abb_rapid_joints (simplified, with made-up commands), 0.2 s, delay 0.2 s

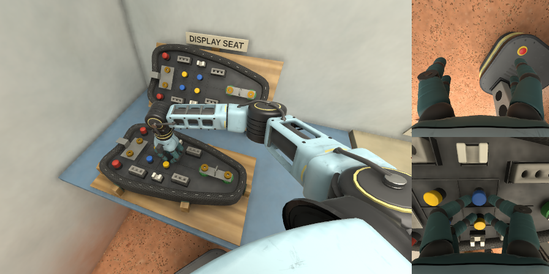R joints 67 23 -82 78 -110 85 12, 514 -92 885, 0 -1 -100, -75 -66 1, 26, tips 19 -22 130, 19 21 130, -19 15 128, -19 -14 128. L joints -21 28 -41 52 -163 18 -30, 63 319 485, 0 0 -100, 48 -88 0, 112, tips 19 66 131, 19 -66 131, -19 -66 131, -19 66 131. Torso joints 755. Base. Head -29 50. Camera 120 -36 1450, 56 -31 -77, -48 -88 0
T_ROB_R: MoveAbsJ [67.4,23.4,-82.2,77.6,-110.0,84.5,12.3], v10, fine, tool0;
T_ROB_R: g_MoveTo 26.1;
T_ROB_R: Set_thumb [18.6,-21.6,129.9];
T_ROB_R: Set_index [18.6,20.7,130.4];
T_ROB_R: Set_middle [-18.6,14.5,128.3];
T_ROB_R: Set_ring [-18.6,-14.3,128.4];
T_ROB_L: MoveAbsJ [-21.4,28.1,-41.0,52.2,-163.1,18.5,-29.5], v10, fine, tool0;
T_ROB_L: g_MoveTo 111.7;
T_ROB_L: Set_thumb [18.6,66.1,131.0];
T_ROB_L: Set_index [18.6,-66.1,131.1];
T_ROB_L: Set_middle [-18.6,-66.1,131.1];
T_ROB_L: Set_ring [-18.6,66.1,131.0];
Set_torso [754.6];
Set_base [0.0,0.0,0.0];
Set_head [-28.7,50.0];

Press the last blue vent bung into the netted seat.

T_ROB_R: MoveAbsJ [69.9,29.3,-80.1,86.8,-107.5,89.1,14.7], v200, fine, tool0;
T_ROB_R: g_MoveTo 77.9;
T_ROB_R: Set_thumb [18.6,-51.3,131.4];
T_ROB_R: Set_index [18.6,51.0,130.8];
T_ROB_R: Set_middle [-18.6,51.0,130.8];
T_ROB_R: Set_ring [-18.6,-50.8,131.0];
T_ROB_L: MoveAbsJ [-21.4,28.1,-41.0,52.1,-163.1,18.4,-29.5], v10, fine, tool0;
Set_base [-0.1,0.0,0.0];
